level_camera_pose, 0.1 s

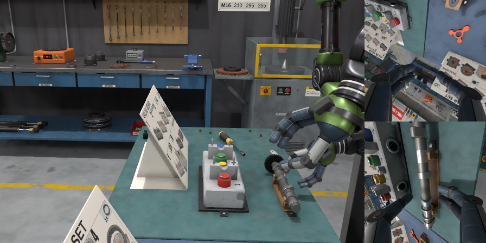R 362 507 990, -64 76 3, 76 65 -3, 50, tips 0 -34 145, 12 33 147, -12 33 147. L 193 259 605, -60 72 36, -3 42 -90, 42, tips 0 30 145, 12 -29 147, -12 -29 147. Base. Camera 585, 0 32 95, 100 -1 0
R590627498436576503576565497050t500500500i500500500m500500500 L548565401440572536497542410042t500500500i500500500m500500500 B500500500

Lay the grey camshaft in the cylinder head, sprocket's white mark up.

R588630498436576503576564497041t500505500i500495500m500495500
